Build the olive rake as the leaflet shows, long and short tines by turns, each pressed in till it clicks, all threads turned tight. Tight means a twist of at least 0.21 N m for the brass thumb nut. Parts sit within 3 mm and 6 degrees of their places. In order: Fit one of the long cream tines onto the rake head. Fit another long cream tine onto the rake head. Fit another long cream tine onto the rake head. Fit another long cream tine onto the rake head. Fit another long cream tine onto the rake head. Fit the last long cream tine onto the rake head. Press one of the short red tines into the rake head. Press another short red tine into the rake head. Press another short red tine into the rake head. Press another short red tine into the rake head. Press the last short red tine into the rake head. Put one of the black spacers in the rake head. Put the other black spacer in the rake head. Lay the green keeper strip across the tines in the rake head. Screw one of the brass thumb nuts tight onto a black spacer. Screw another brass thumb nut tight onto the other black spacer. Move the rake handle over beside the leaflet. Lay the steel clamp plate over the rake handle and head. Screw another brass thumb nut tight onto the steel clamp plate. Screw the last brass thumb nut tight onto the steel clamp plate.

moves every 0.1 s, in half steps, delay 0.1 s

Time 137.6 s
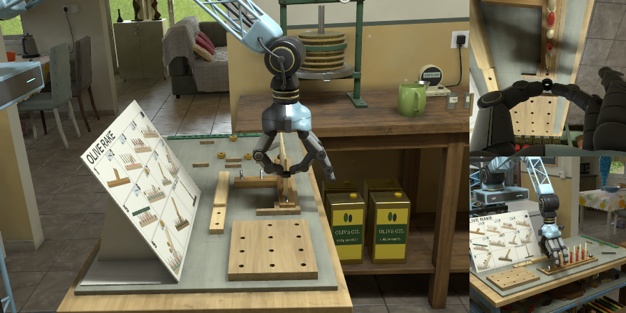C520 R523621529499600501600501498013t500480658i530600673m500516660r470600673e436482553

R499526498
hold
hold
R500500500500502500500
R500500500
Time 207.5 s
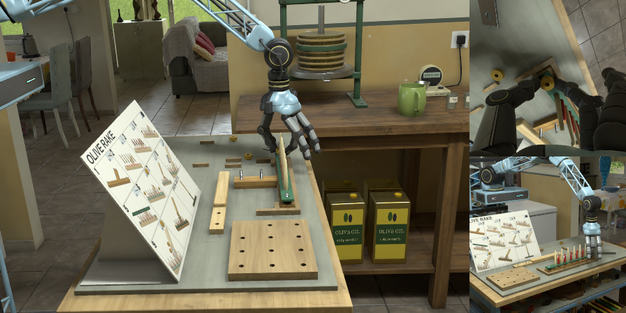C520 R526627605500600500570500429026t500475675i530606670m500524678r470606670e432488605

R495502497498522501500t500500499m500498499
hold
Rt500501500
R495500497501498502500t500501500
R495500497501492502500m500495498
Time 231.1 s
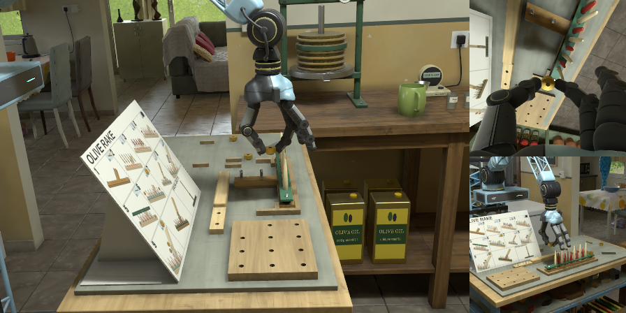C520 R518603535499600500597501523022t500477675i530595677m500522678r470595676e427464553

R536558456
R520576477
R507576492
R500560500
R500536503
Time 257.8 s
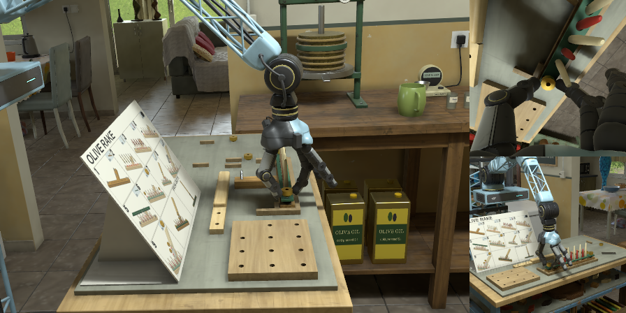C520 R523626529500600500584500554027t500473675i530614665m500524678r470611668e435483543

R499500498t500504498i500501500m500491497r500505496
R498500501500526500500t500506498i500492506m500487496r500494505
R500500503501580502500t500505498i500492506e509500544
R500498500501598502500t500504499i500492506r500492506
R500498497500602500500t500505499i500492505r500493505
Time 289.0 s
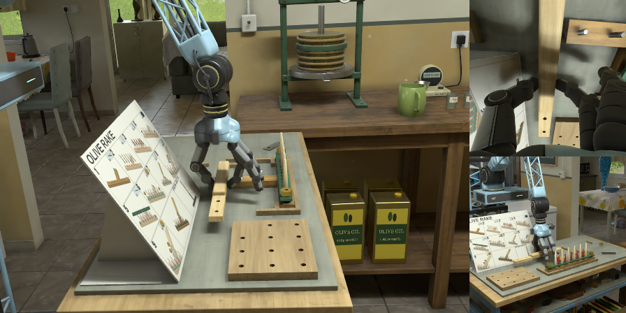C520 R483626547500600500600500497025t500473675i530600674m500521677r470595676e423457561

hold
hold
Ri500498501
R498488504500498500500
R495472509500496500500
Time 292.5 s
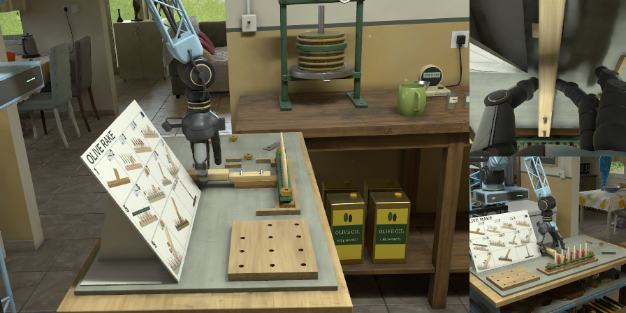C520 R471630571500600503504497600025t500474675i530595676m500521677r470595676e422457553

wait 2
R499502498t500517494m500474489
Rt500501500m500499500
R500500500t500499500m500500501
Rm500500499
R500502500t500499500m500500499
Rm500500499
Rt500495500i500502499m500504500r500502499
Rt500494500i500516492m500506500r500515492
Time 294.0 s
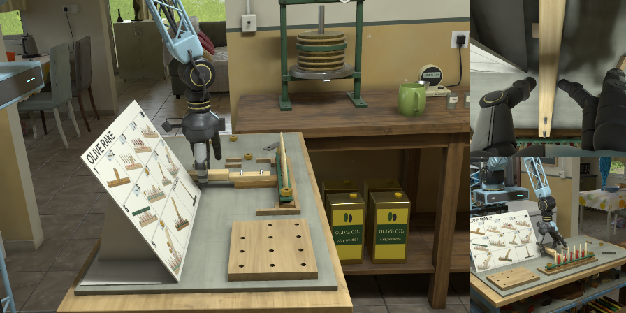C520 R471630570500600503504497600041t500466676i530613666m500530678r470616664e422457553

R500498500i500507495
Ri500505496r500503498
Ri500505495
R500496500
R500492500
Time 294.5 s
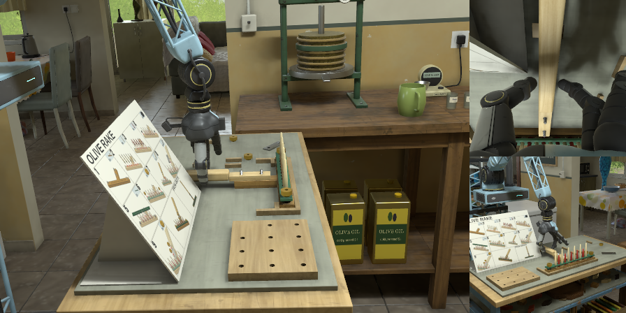C520 R471630570500600503504497600040t500467676i530622659m500530678r470625657e422456553

R500484500i500503497
R499476498i500503497
R499466498i500503497
R500458500
R498458501i500503497
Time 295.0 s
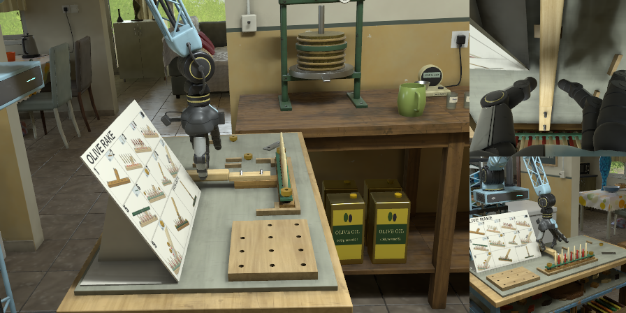C520 R471623570500600503504497600040t500467676i530618662m500530678r470624657e418451552

R498466501i500503497
R500478500i500503497
hold
Ri500505496
hold
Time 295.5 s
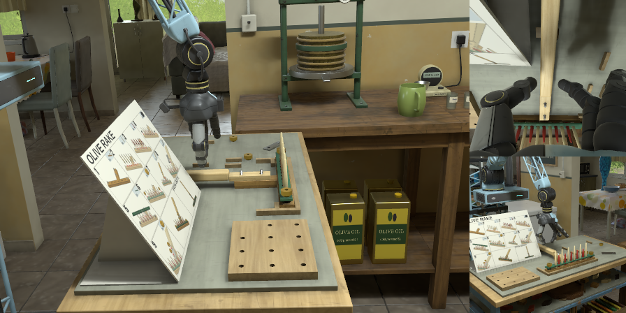C520 R471617570500600503504497600040t500467676i530616665m500530678r470624657e415448551

hold
Rt500497501m500503501
Rt500483506i500503498m500517505
Rt500461506i500503497m500539505
Rt500447500i500504496m500550500
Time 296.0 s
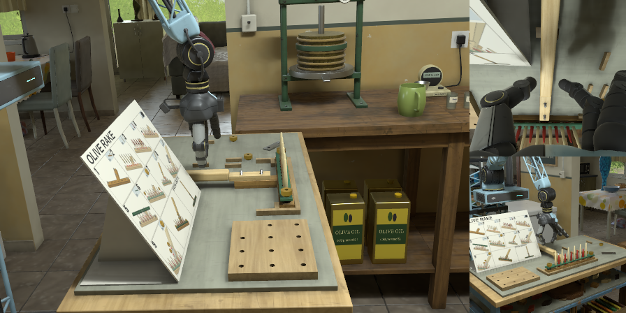C520 R471617570500600503504497600056t500460679i530621660m500539681r470624657e415448551

Rm500545496
hold
Rt500485495
Rt500492497
Rt500494498m500501499
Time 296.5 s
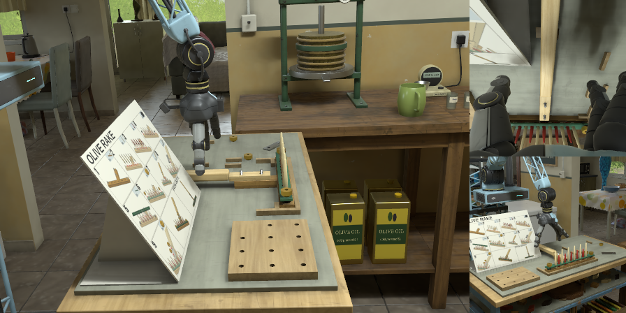C520 R471617570500600503504497600152t500411677i530625657m500590679r470624657e415448551

R505500506500496500500t500500499m500497499
R511502517500494500500t500505500m500493500
R516504523500492500500t500509500m500491500
R518504526500490500500t500511500m500490500
R521504532500490500500t500510499m500490499
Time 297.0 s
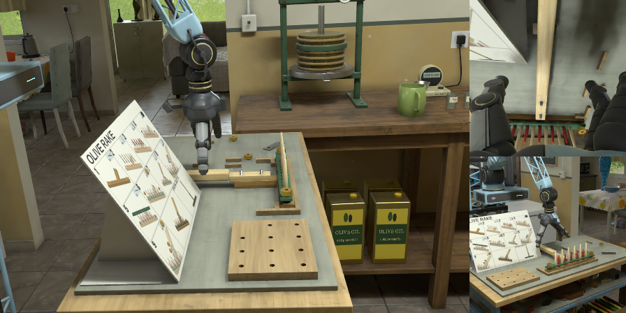C520 R473618574500600503499497600144t500415676i530625657m500582679r470624657e417450553

R524506537500488500500t500509499m500490499
R528508542500486500500t500507499m500490499
R531506545500484500500t500506500m500489500
R531506545499484498500t500506500m500489500
R531508545499486498500t500507500m500488500
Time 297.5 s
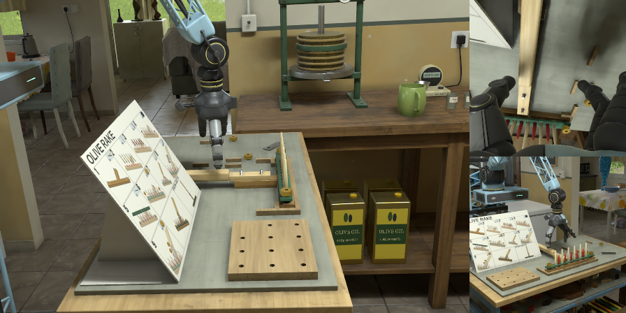C520 R480619585499600502486498599116t500427676i530625657m500566678r470624657e421455558

R532506546500486500500t500508500m500488500
R531506545500484500500t500509500m500488500
R531506545500484500500t500509500m500488499
R530508548499484498500t500509500m500488494
R531508545500484497500t500509500m500488489
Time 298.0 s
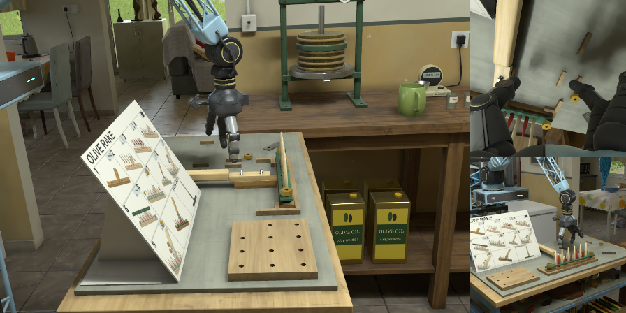C520 R489621597498600501472498596088t500437676i530625657m500548677r470624657e426462564

R531506545502484499500t500509500m500489485
R531506545500486500500t500509500m500490488
R531508545499486498500t500509498m500491492
R532508546499484498500t500510493m500497497
R531506545500484500500t500511488m500497499
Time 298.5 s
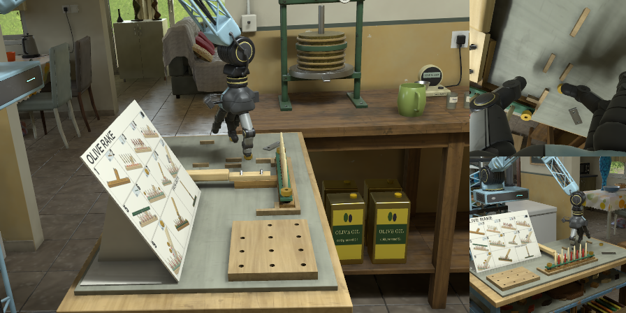C520 R497624609499600501458499591059t500449675i530625657m500531661r470624657e431470569

R529506543500486500500t500512484
R531508545502484499500t500511487m500498500
R530508548500484497500t500509494m500499500
R531506545499486498500t500502504i500497503m500491497r500499501
R529506543500484500500t500495504i500500501m500499500r500500499
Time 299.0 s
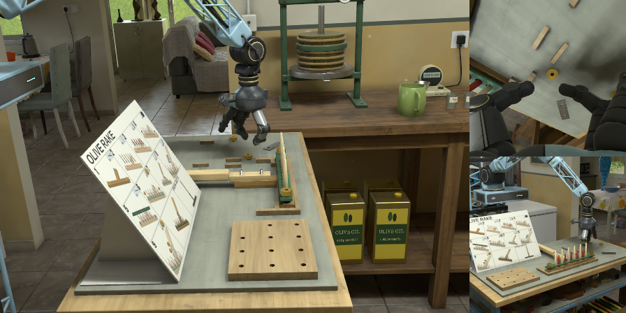C520 R506625622499600501445499584040t500466658i530625657m500529660r470624657e435479576

R531506545502484499500t500498499
R531508545500486497500t500502496i500501499m500504501r500501499
R532506546499486498500
R529508546499484498500t500503498
R528508542502484499500t500503499
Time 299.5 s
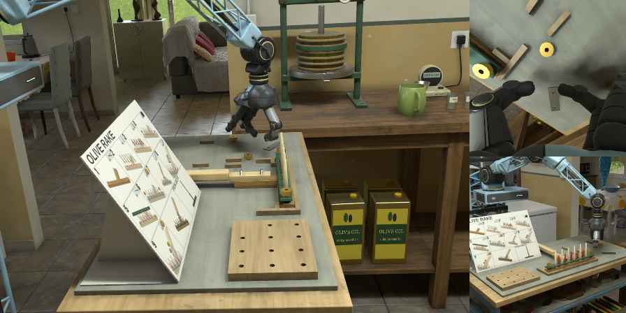C520 R514627634499600500434499575039t500466658i530622659m500529660r470622660e438489583

R528506539502486499500i500503497r500503497
R528506542499486498500t500502500
R524506537499488498500
R517504528502492499500i500504496
R514502517502494499500r500504496
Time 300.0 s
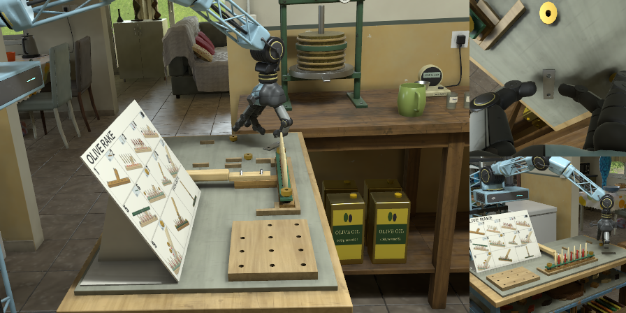C520 R521629645499600500425500566037t500468658i530622659m500529660r470622659e440499589

R512502516500494497500
R510502515499494498500
R503500508500498500500
hold
hold
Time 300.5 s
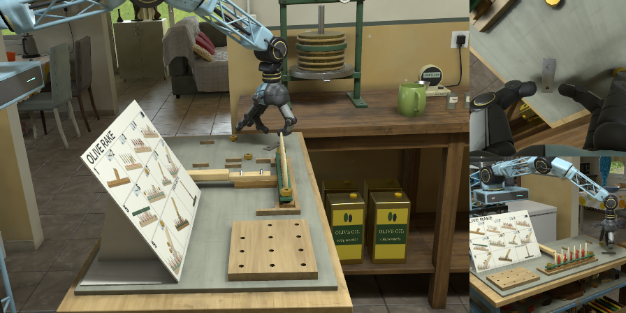C520 R523630648500600500422500563037t500469658i530622659m500529660r470622659e440502591

hold
hold
R502500506
R503500510
hold
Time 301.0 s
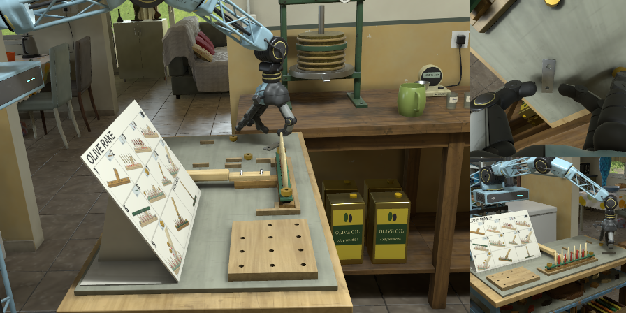C520 R524630648500600500422500563037t500469658i530622659m500529660r470622659e440503592

R501500502
hold
hold
R500520500
R502540499
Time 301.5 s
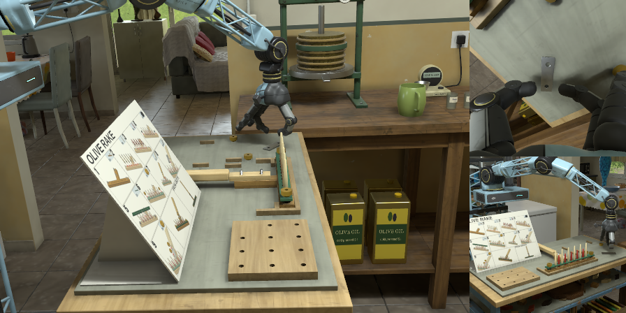C520 R524630649500600500422500563037t500469658i530622659m500529660r470622659e441505593

R502548499
R500540500
R499526498
R499520498
hold
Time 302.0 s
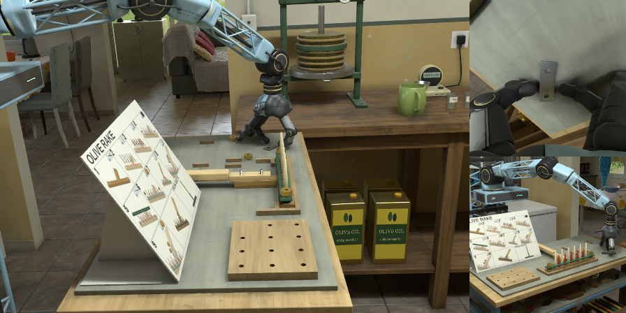C520 R524640649500600500422500563037t500469658i530622659m500529660r470622659e442512594

hold
R500504500t500503500i500503498m500497500r500503498
Rt500505501m500496501
hold
Rt500504500m500496501
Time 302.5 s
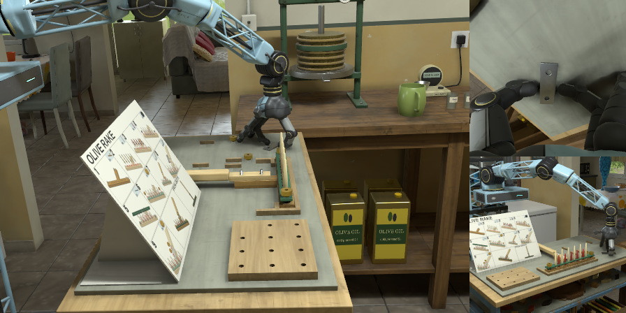C520 R524641649500600500422500563032t500471658i530624657m500527660r470624657e442512594

Rt500504500m500495500
Rm500495500
Rt500503500m500495500
Rt500503500m500495500
Rt500504500m500500501
Rm500501500
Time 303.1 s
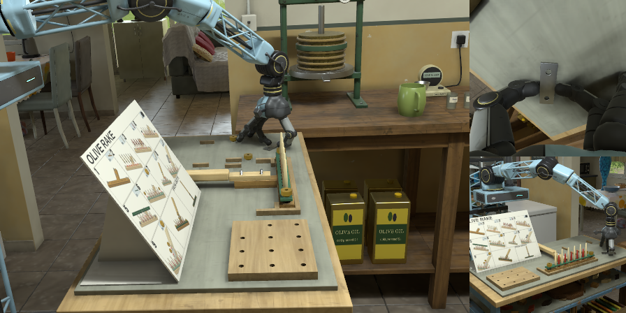C520 R524641649500600500422500563024t500474658i530625657m500521660r470625657e442512594

Rt500504500
Rt500500499i500499501m500497499r500499501
Rt500502498i500495505m500494498r500495505
Ri500493506r500493506
Ri500493506r500493506
Ri500494505r500494505
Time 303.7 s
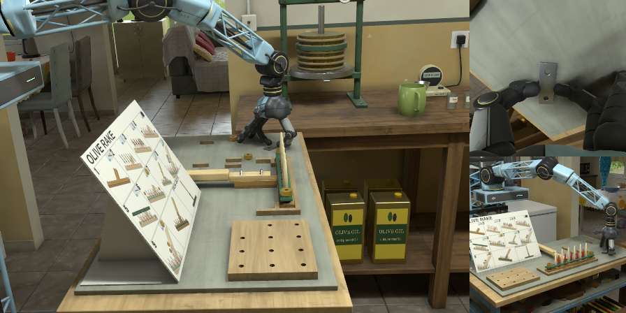C520 R524641649500600500422500563021t500475657i530620661m500520659r470620661e442512594

Ri500493505r500493505
hold
hold
R502492499t500503499i500492505m500496499r500493505
R502476499i500492506r500492506
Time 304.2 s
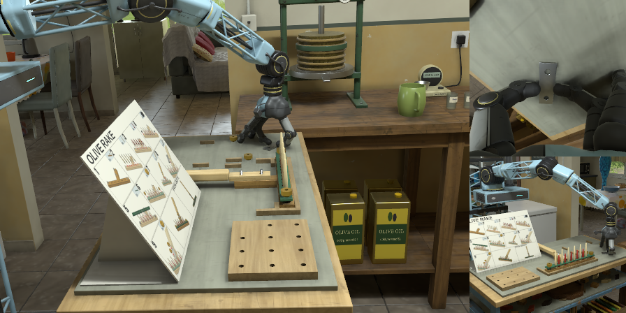C520 R524640649499600501422499563021t500475657i530616664m500519659r470616664e442512594

R500454497i500492505r500492505
R498436494499502498500t500504499i500493504m500494498r500494504
R492430471500506500500i500493504m500493497r500494503
R484434441500514500500t500505499i500493504m500492497r500493504
R478452415500526500500t500505498i500493504r500492504
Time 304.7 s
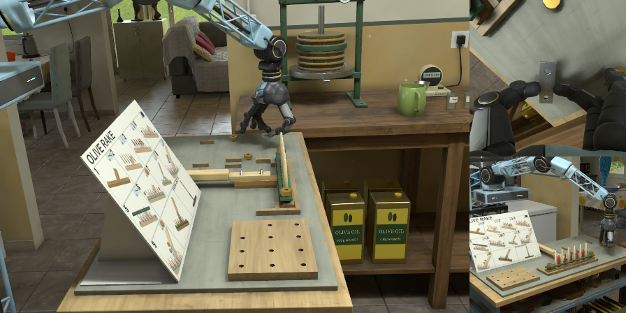C520 R522625643500600500426500567020t500476658i530604671m500519660r470605671e439496588

R474470400500536500500i500493504r500492504
R473482396500538503500t500506497i500494503m500492496r500493503
R473484396500536503500
R472486394501534502500i500497502r500497502
R470486396501534502500
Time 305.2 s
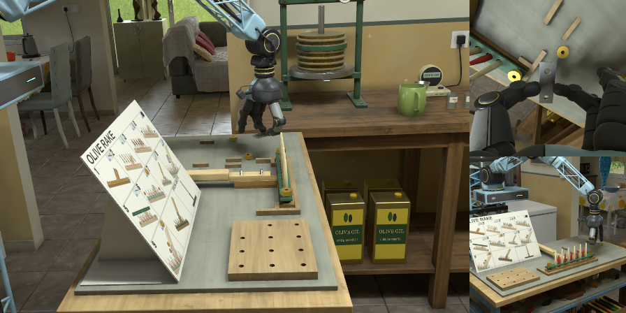C520 R515619616501600501452500588020t500476658i530596675m500519660r470596675e435478572

R472486394500534503500
R473486396498534501500
R473486396498534501500
R472484397501534502500
R473488399501538502500
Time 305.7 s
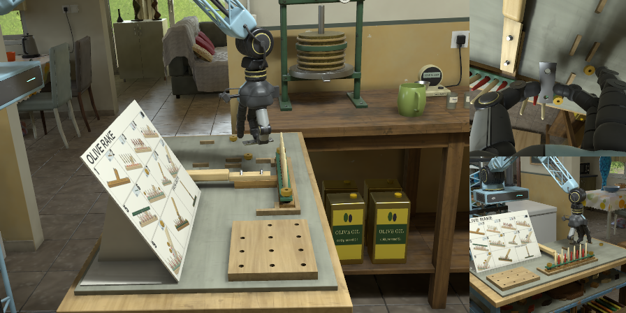C520 R508616587500600501482499598020t500476658i530595677m500519660r470595676e429466558

R476498406500542500500
R480522427498528501500
R485542443498510501500
R491552466
R496542485
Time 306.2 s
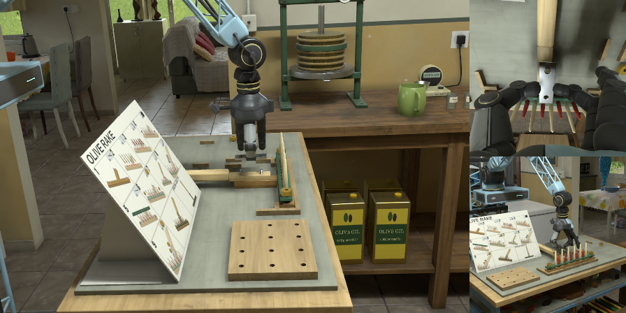C520 R503622569500600501503499600020t500476658i530595677m500519660r470595676e428467550

R499524498
hold
hold
hold
R500504503501500504500
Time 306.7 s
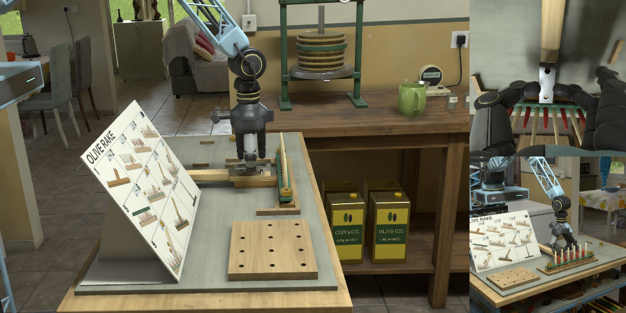C520 R503626569500600501503499600020t500476658i530595677m500519660r470595676e429469550

R501508504501500507500
R501514502
R503516500
R500516500
R499516498
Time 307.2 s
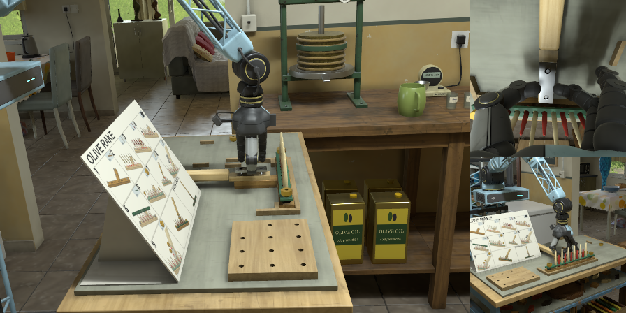C520 R503629569497600501503499600020t500476658i530595677m500519660r470595676e431473550

hold
R500502500
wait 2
Rt500503499m500496498
Rt500499500m500499500
Rm500501500
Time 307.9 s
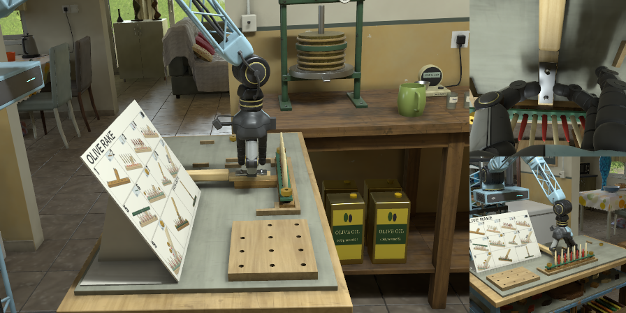C520 R503631569497600501503499600020t500476658i530595677m500519660r470595676e432473550

Rt500499500
Rt500498500i500502499m500502500r500502499
Rt500496500i500515491m500506500r500515491
Rt500495500i500517490m500507500r500517491
Rt500497500i500516490r500517490
